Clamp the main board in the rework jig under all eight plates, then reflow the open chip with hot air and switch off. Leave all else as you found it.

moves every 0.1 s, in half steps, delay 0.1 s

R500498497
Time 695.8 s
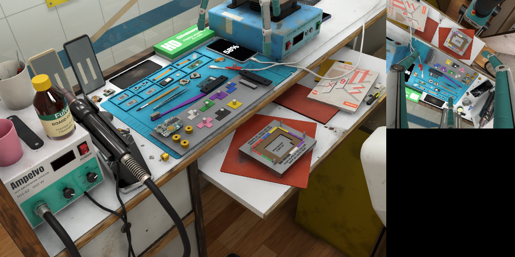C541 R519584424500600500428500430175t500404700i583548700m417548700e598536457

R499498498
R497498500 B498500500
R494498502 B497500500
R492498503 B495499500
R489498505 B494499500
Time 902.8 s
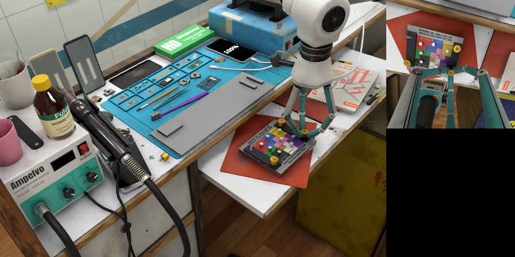C541 R551646412500600500594500535012t500489699i511506700m488507699e630580452

R502498499502646499500e507488500
R502496499502646499500
R502496499501648502500
R503496498501648502500e509488499
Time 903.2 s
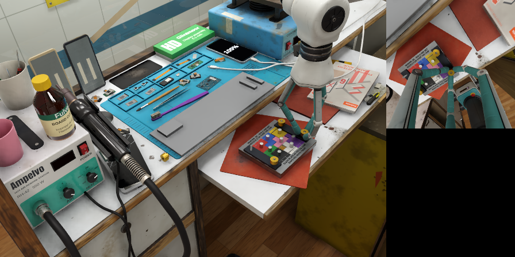C541 R551646413501600500589499454012t500490699i511507700m488507699e631577451

R503496498501648502500
R503496498500646500500
R502496496500646500500e506488498
R502496496500646500500
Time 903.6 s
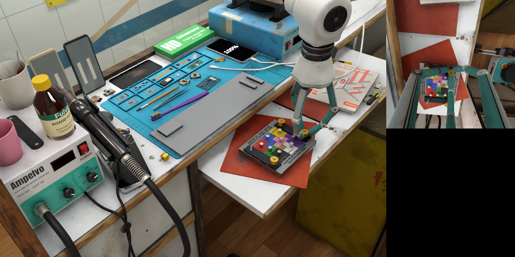C541 R552646413500600500525500403012t500489699i511507700m488507699e632575451

R502496496500648500500
R500496497500648500500e505484497
R500496497500640500500
R499496496500600500500
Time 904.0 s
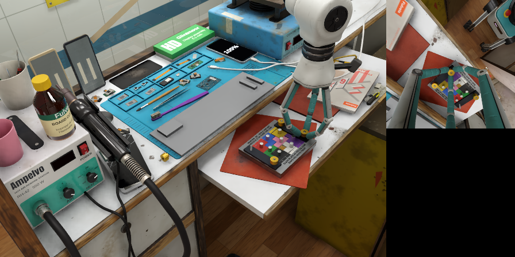C541 R552646413500600500444500417012t500490699i511507700m488507699e632573450

R499496496500554500500t500507498i486497495m513490494
R499496498500520500500
R499496498
hold
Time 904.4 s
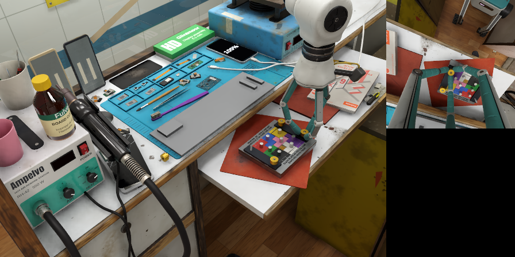C541 R552646412500600500420500440012t500489699i511507700m488507699e632571450

hold
R498494497500478500500t500504499i493499498m507496498
R498492497500454500500t500499500i499500500m500500501
R498492497500416500500i501500500m499500500
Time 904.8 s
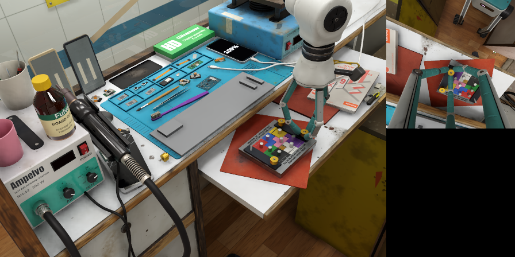C541 R552645412500600500423500436013t500488700i511507700m488507700e632571450

R498492497500384500500t500499500i501501500m499501500e497514502
R498494497500362500500t500499499i502501499m498502499e497514502
R500496497500354500500t500498499i502501499m498502499
R500498497500352500500t500495500i503501500m497502500
